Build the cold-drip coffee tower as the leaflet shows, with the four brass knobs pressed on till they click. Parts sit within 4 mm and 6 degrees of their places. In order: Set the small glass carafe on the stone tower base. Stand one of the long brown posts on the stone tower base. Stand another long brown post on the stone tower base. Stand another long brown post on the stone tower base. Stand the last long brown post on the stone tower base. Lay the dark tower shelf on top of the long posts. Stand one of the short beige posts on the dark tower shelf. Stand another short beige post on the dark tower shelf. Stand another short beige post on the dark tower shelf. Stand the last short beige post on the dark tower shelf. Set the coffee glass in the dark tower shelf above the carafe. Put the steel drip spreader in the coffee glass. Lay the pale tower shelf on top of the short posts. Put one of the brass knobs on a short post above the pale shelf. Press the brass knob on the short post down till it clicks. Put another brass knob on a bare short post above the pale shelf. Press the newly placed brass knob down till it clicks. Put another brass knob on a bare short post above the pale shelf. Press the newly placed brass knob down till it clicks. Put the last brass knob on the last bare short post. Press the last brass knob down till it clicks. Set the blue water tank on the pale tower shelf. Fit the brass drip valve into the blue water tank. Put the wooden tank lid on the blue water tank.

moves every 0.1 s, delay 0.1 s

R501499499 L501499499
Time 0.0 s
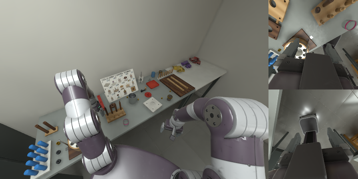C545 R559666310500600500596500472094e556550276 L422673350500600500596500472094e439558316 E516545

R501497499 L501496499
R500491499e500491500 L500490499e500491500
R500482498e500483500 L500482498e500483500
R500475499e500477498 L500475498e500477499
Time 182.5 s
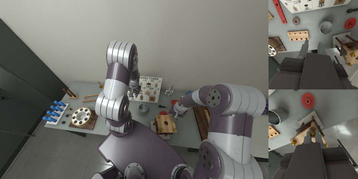C555 R571675310500600500593500463017e565557279 L498664349500600500591500459033e489547315 E539554

R500508498
R500505498
hold
hold
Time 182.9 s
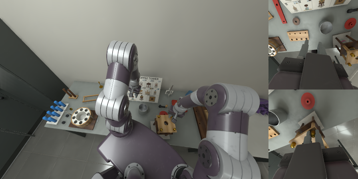C555 R571677310500600500593500463017e565558281 L498664349500600500591500459033e489547315 E539554

hold
R500502498500500500511
hold
R500500499
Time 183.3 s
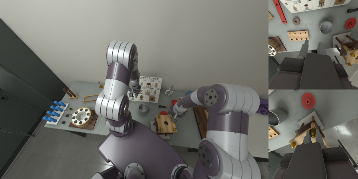C555 R571678310500600500593500463028e566559281 L498664349500600500591500459033e489547315 E539554

hold
R500494499
R500488499
R501484500
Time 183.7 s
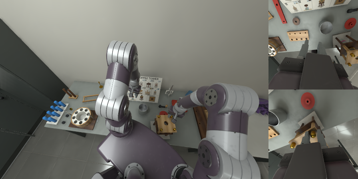C555 R571677310500600500593500463028e565558281 L498664349500600500591500459033e489547315 E539554

R501485500
R500489499
R500494499
hold
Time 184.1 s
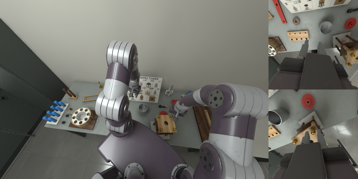C555 R571672311500600501593500463028e565555278 L498664349500600500591500459033e489547315 E539554

hold
R500500498500500500472
hold
hold
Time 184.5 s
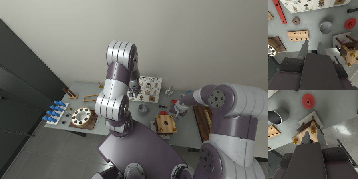C555 R571671311500600500593500463017e565555277 L498664349500600500591500459033e489547315 E539554

hold
R500501499
R500506499
R500509499
